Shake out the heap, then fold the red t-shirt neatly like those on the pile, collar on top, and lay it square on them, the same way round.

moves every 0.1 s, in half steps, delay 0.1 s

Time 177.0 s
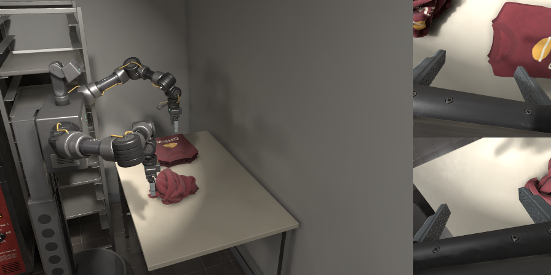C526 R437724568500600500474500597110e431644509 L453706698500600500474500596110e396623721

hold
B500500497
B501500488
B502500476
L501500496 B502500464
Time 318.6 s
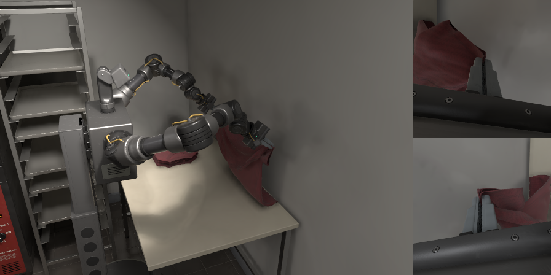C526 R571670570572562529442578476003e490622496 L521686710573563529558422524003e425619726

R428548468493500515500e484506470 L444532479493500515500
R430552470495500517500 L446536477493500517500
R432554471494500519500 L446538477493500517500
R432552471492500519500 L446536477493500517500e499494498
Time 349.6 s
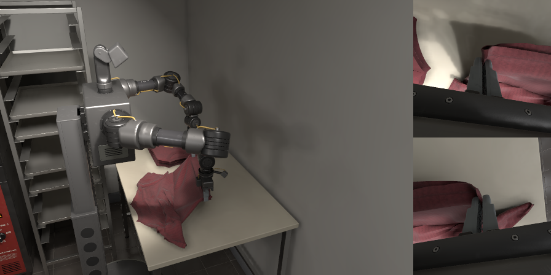C526 R500738568500600500521500402004e508639516 L481738674501600500521500402003e448640717

R493432508 L470432503500494500500
R491432510499496502500 L467432505500496500500
R490432512498494499500 L467432505499496502500
R492432512498494499500e494438513 L467434505499496502500e477444514
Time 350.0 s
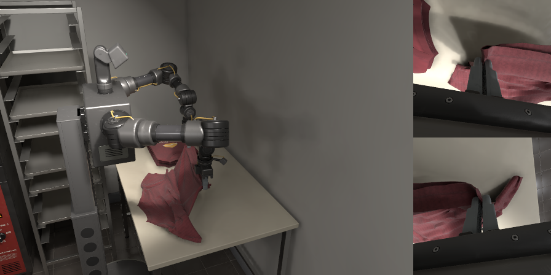C526 R499725570500600500524500403004e507629515 L475725675501600500524500403003e444628721

R493432510500494500500e488424513 L467432505500494500500e474438511
R495432511e484426505 L470430503500494500500e473432506
R495432509500496500500 L470432501500496500500e471426499
R498430508501494498500 L475430501500496500500e470430497
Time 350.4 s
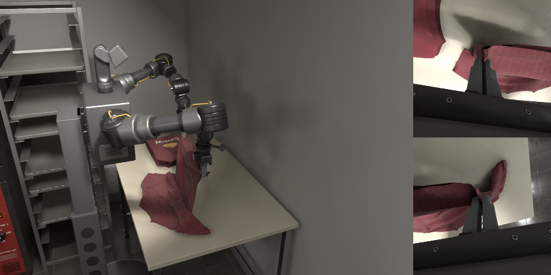C526 R497708573501600500528500404004e505614518 L467708676501600500529500404003e438615724

R498430508501494498500 L477430499502494499500e468442501
R500428508501494496500e472434496 L479428500501494496500e464446502
R500428506502494494500e466428496 L481428500501496496500
R500426508502496494500e467438492 L480428502501496496500
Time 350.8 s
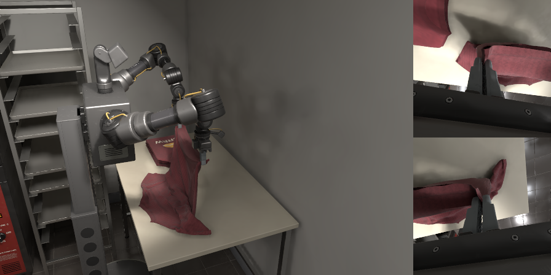C526 R496695574502600501531500405004e500602517 L463695676502600501532500405003e431602724

R500426506501496496500e469452491 L481428500502494494500
R503428505501494496500e472456489 L484426499504494495500e455436488
R503430505501494496500e471458491 L486428498503496497500e453432483
R503446503501496496500e475464494 L489446496501496498500e464454489
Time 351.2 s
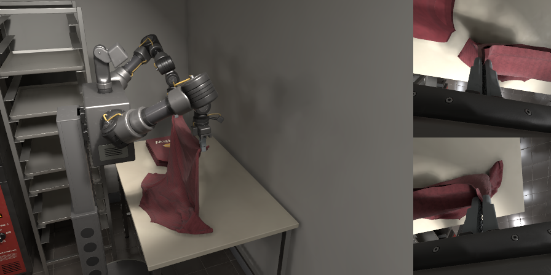C526 R497677576507600502535500407004e493590515 L458677676507600502536500407003e422590724

R502468501e480474496 L492468498
R501484502e488484498 L498484501
L501496502500500500500
hold
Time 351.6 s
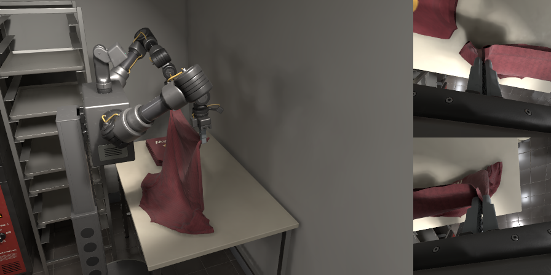C526 R497669576508600503537500407004e489584514 L456669676508600503537500407003e416583723

hold
hold
hold
hold
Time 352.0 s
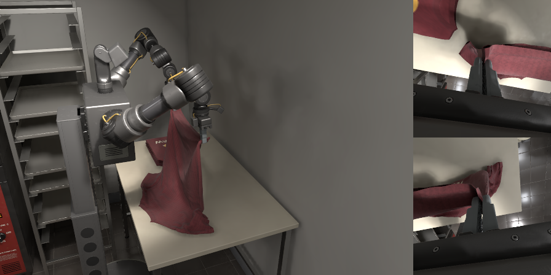C526 R497669576508600503537500407004e489584514 L457669676508600503537500407003e416583723

hold
R500500500
hold
hold
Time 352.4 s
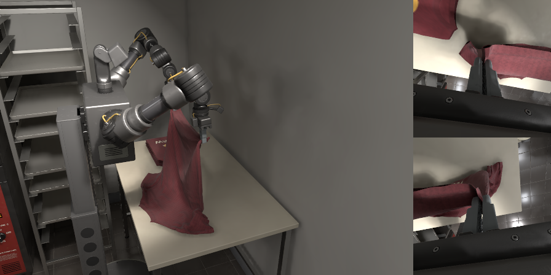C526 R497669576508600503537500407004e489584514 L457669676508600503537500407003e416583723

hold
L498498499
hold
hold
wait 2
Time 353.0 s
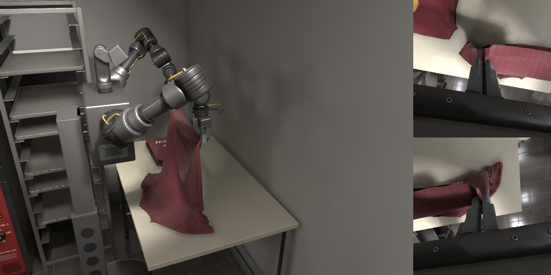C526 R497669576508600503537500407004e489584514 L457669676508600503537500407003e416583723

R516508503501498498500 L518508503502500499500
R537516509502498494500 L537516509504500495500
R559524514504500493500 L559524514502500492500
R573530516504500493500 L574530516502500492500
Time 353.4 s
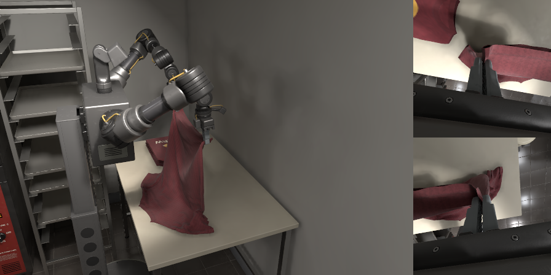C526 R502671577511599504538500407004e490586515 L462671677511599504537500407003e419584722

R578534518502500492500 L578534518504500493500
R578534518503500490500e521524521 L578532518505500491500e538524486
R576532517504500489500 L576532519504500489500e536524486
R576530517505500489500 L576530519504500489500e536526486
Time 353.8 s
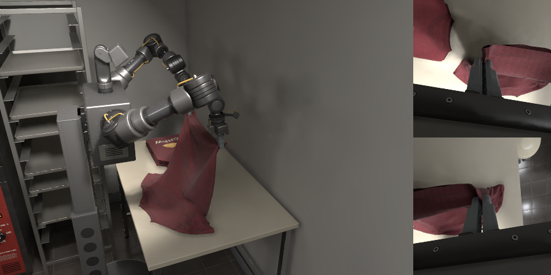C526 R519678581516598506538500407004e495592518 L479678681516598507537500407003e427590720

R576530519505500491500 L576532519503500490500e538530486
R574530516503500490500 L574530516503500490500
R557524513502500492500 L557522511502500492500
R535514509504500495500 L536514507502500494500
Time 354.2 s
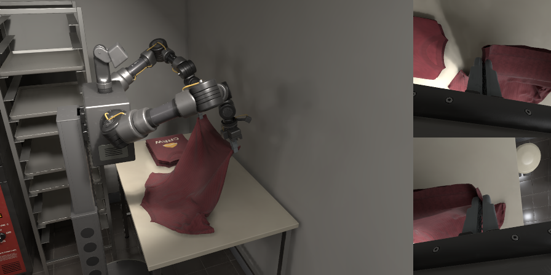C526 R535685584522597509538500407004e500598523 L494685684522597509537500407003e435596717

R513504504 L514506502
R500498500501500498500
hold
hold
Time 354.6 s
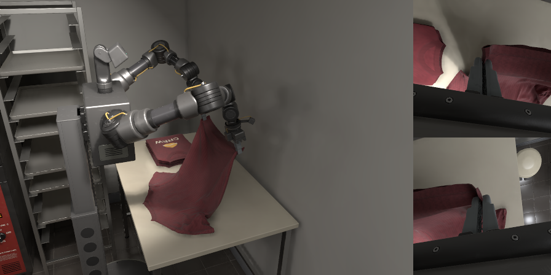C526 R538686585524597510538500407004e501600524 L497686685524597509538500407003e437598716

hold
hold
R500500500 L502500501
R499500502
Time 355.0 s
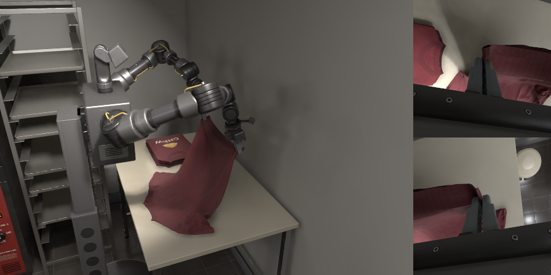C526 R538686585524597510538500407004e501600524 L498686685524597509538500407003e437598716

L499498502
hold
hold
L500500500
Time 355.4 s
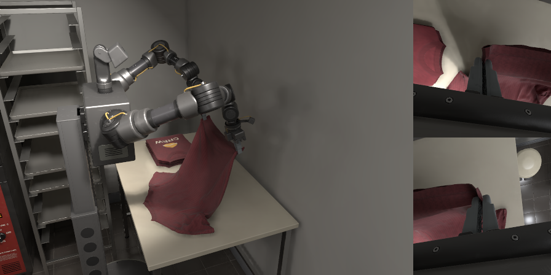C526 R538686585524597510538500407004e501600524 L498686685524597509537500407003e437598716

hold
hold
R500506500e498504499 L498506499e501504496
R500518500e498518499 L500520500e501516496
R500534500e500534500 L500534500e501534498
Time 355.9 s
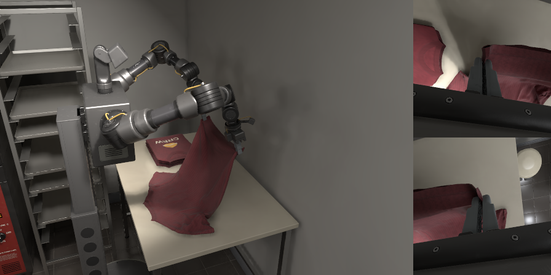C526 R538687585524597510538500407004e501601524 L498687685524597509538500407003e437598716

R500546500e500544500 L500544500e502544501
R501556498e502550499 L500556500e504552501
R500548500e502546499 L500550500e502548499
R500542500e500544500 L500544500e502544499
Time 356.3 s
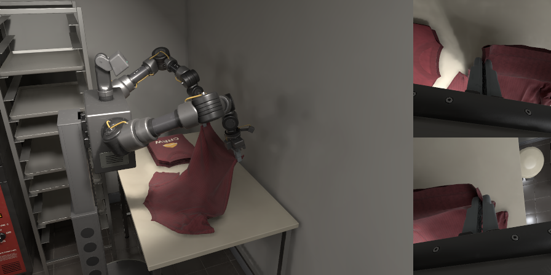C526 R538698585524597510538500407004e501610524 L498698685524597509538500407003e438607716

R500538500e500542500 L498540499e501542498
R498542499e500542500 L498542499e500542500
R500542500e500540500 L500540500e500542500
R500540500e500540500 L500540500e500540500
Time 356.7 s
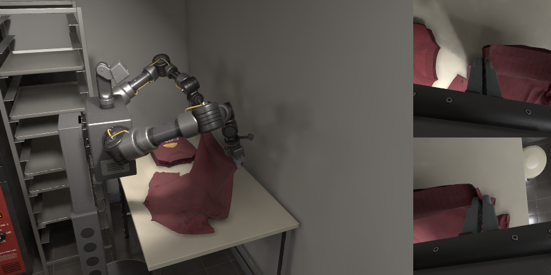C526 R538707585524597510538500407004e501619524 L498707685524597509538500407003e438617715

R500538500e500540500 L500540500e500540500
R500536500e498538499 L498536499e501538498
R498528499e496534499 L498526499e497534497
L500512500
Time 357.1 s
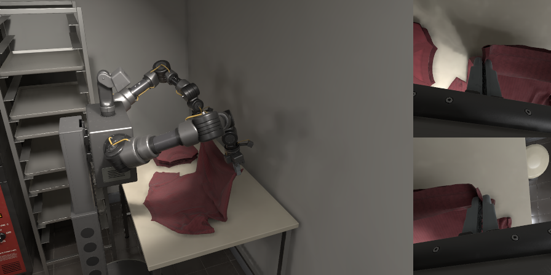C526 R538715585524597510538500407004e501628524 L498715685524597509538500407003e438626716

hold
hold
hold
hold
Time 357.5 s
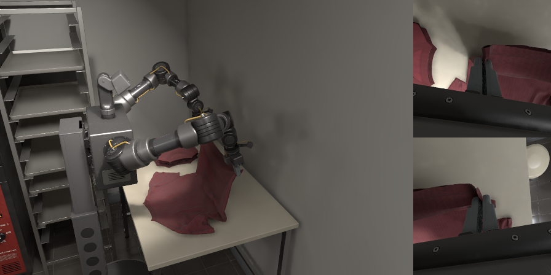C526 R538716585524597510538500407004e501630524 L498716685524597509537500407003e437628715

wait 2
R500500500
hold
R502502501 L500502500
R511512504501500498500 L511510505502500499500
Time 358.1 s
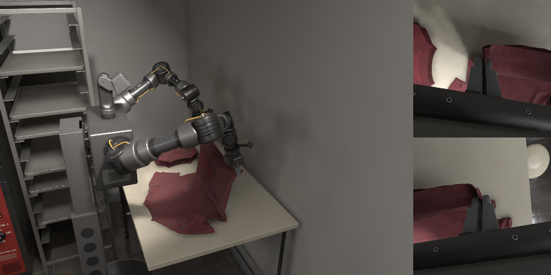C526 R538716585524597510538500407004e501630524 L498716685524597509538500407003e437628715

R522524509501500496500 L524522511503500497500
R535536515502500494500 L535536515501500496500
R547546518502500494500 L545546518502500494500
R549550519504500495500 L548552521504500493500
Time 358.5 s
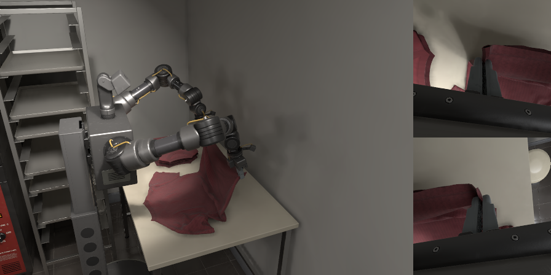C526 R543721587526596510538500407004e503634527 L502721687526596510537500407003e440631715

R546552520504500493500 L546552520504500493500
R545552518502500492500 L545550518502500492500
R543552515502500492500 L543550517502500492500
R543552517504500493500 L542554519502500492500
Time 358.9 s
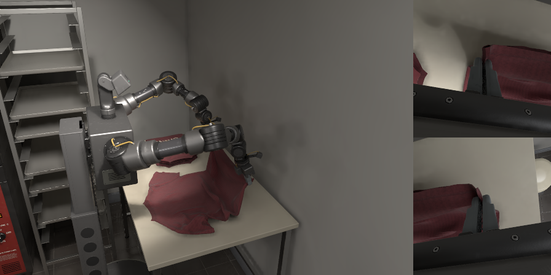C526 R554733592531594512537500407004e507643532 L514733691531594513538500407003e446641713

R542552519504500493500 L540554519502500494500
R543554517502500492500 L541554517504500495500
R539556516502500494500e510558522 L539556516504500493500e520558489
R537558516502500494500 L539558516502500492500e517562493
